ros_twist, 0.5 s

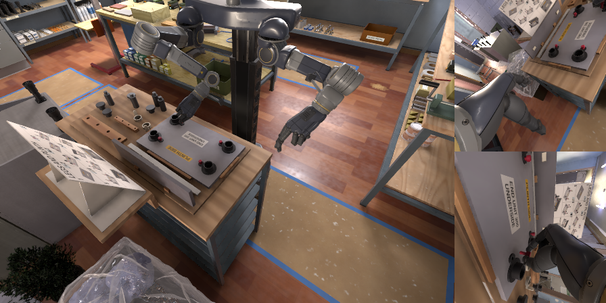R 404 -92 936, 16 -66 -73, 97 23 0, 4, tips 15 32 124, 16 57 126, 7 44 66, -10 42 58, -22 41 53. L 449 440 1068, 0 0 -100, -79 62 0, 96, tips 15 12 123, 23 -106 124, 6 -106 125, -10 -40 66, -22 -39 60. Base. Camera 1001 509 1605, -57 -34 -75, -48 88 -4

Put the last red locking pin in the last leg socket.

right_twist: {linear: {x: -0.020, y: -0.020, z: -0.009}, angular: {x: -0.27, y: -0.06, z: -0.04}}
right_gripper: {position: 0.000}
right_thumb: {thumb_x: 0.000, thumb_y: 0.000, thumb_z: 0.000}
right_index: {index_x: 0.000, index_y: 0.000, index_z: 0.000}
right_middle: {middle_x: 0.000, middle_y: 0.000, middle_z: 0.000}
right_ring: {ring_x: 0.000, ring_y: 0.000, ring_z: 0.000}
right_little: {little_x: 0.000, little_y: 0.000, little_z: 0.000}
left_twist: {linear: {x: 0.000, y: 0.000, z: 0.000}, angular: {x: 0.00, y: 0.00, z: 0.00}}
left_gripper: {position: 0.096}
left_thumb: {thumb_x: 0.000, thumb_y: 0.000, thumb_z: 0.000}
left_index: {index_x: 0.000, index_y: 0.000, index_z: 0.000}
left_middle: {middle_x: 0.000, middle_y: 0.000, middle_z: 0.000}
left_ring: {ring_x: 0.000, ring_y: 0.000, ring_z: 0.000}
left_little: {little_x: 0.000, little_y: 0.000, little_z: 0.000}
cmd_vel: {linear: {x: 0.000, y: 0.000}, angular: {z: 0.000}}
